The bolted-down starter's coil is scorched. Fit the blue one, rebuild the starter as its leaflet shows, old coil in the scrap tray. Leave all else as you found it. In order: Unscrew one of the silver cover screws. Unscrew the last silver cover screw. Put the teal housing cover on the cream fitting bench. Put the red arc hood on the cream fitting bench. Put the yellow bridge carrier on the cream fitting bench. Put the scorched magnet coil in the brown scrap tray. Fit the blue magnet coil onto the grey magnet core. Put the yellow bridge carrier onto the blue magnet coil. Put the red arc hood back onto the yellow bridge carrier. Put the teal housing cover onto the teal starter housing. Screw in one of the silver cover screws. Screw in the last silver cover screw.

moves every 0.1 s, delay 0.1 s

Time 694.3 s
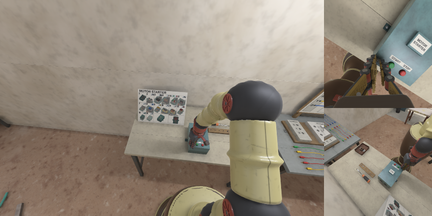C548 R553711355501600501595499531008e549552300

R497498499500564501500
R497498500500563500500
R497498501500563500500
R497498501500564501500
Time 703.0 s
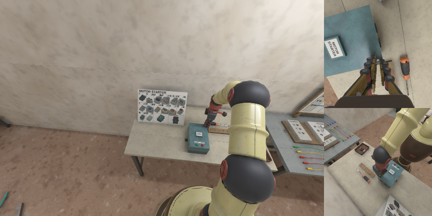C548 R588711397500600501552500585008e567569323

R497500496499564500500
R497500497499564500500
R496500498500564500500
R496500499500564500500
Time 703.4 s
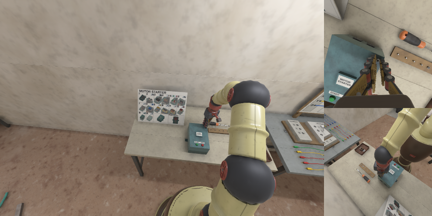C548 R587711396500600500599500512008e566568323

R496500499500564500500
R497500500500564500500
R497500501500564500500
R498500502500564500500
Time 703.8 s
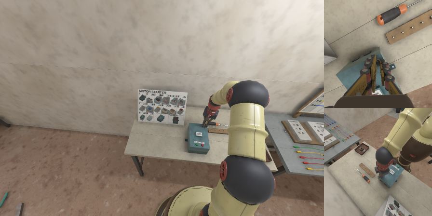C548 R585711397500600500572500430008e566568323

R499500502500564500500
R499500502500564500500
R500500503499564500500
R501500502499564500500
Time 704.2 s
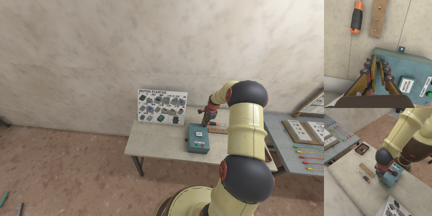C548 R585711398500600500490500400008e566569324

R502500502500564500500
R503500502500564500500
R503500501500564500500
R503500500500551500500
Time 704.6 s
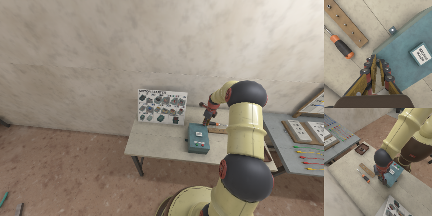C548 R585711399499600500416500446008e566570324

R502500499500527500500
hold
hold
hold
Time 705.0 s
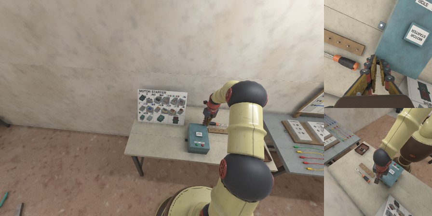C548 R586711399499600500406500467008e566570324

R500500498499500500510
R500500498499499500507
R500500498500499499500
hold
